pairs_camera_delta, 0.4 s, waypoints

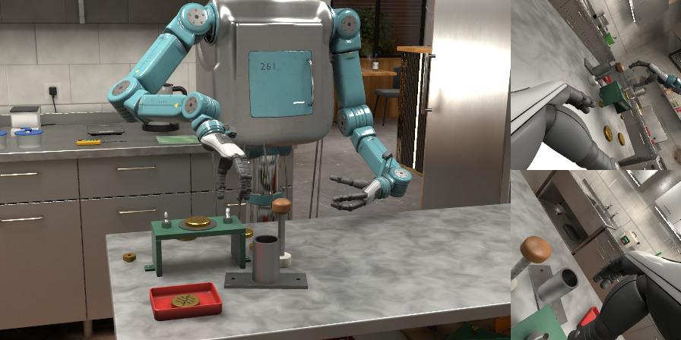R -51 52 1398, 2 100 -1, 56 -2 -83, 79, tips 15 0 125, 21 94 126, 4 94 125. L 219 53 1751, -99 -13 -4, 3 -52 85, 96, tips 15 12 123, 21 -106 124, 4 -106 125. Base. Camera 556, 1 -97 -23

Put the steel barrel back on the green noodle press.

R: position x=+75 y=+31 z=-33 rotation rx=-2.4 ry=-18.4 rz=+8.0 grip=-1 thumb thumb_x=+0 thumb_y=+0 thumb_z=+0 index index_x=+0 index_y=+0 index_z=+0 middle middle_x=+0 middle_y=+0 middle_z=+0 | L: position x=+0 y=+0 z=+0 | base forward=+0 left=+0 turn_left=+0.0
